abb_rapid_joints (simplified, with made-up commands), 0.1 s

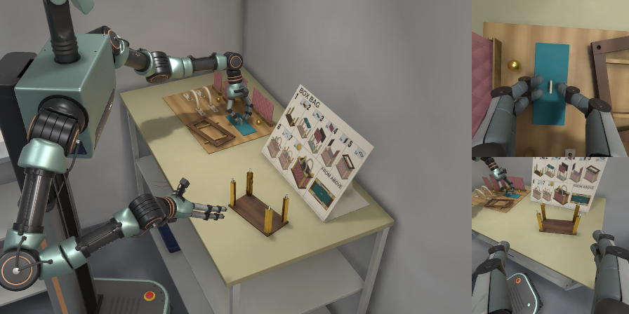R joints -21 46 137 70 -48 60, 411 -152 217, 50 71 -50, 82 -58 0, 126, tips 0 -75 146, 12 74 147, -12 74 147. L joints 25 44 51 59 -84 4, 511 546 41, 17 -29 -94, -86 -52 0, 22, tips 0 20 145, 12 -19 146, -12 -19 146. Torso joints 804. Base. Camera 537 -1245 1251, -2 78 -62, 100 3 1
T_ROB_R: MoveAbsJ [-21.1,45.8,136.5,69.7,-48.1,60.2], v10, fine, tool0;
T_ROB_R: g_MoveTo 126.1;
T_ROB_R: Set_thumb [0.0,-74.9,145.6];
T_ROB_R: Set_index [11.5,73.6,146.7];
T_ROB_R: Set_middle [-11.5,73.6,146.7];
T_ROB_L: MoveAbsJ [25.3,44.1,51.3,59.1,-84.4,3.5], v10, fine, tool0;
T_ROB_L: g_MoveTo 21.6;
T_ROB_L: Set_thumb [0.0,20.0,145.2];
T_ROB_L: Set_index [11.5,-18.7,146.2];
T_ROB_L: Set_middle [-11.5,-18.7,146.2];
Set_torso [804.3];
Set_base [0.0,0.0,0.0];

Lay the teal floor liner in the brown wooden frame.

T_ROB_R: MoveAbsJ [-21.1,45.9,136.6,69.8,-48.0,60.2], v10, fine, tool0;
T_ROB_L: MoveAbsJ [25.6,43.3,49.8,58.5,-83.3,2.5], v80, fine, tool0;
T_ROB_L: g_MoveTo 22.0;
T_ROB_L: Set_thumb [0.0,20.0,144.8];
T_ROB_L: Set_index [11.5,-18.6,146.0];
T_ROB_L: Set_middle [-11.5,-18.6,146.0];
Set_base [0.1,0.1,0.0];
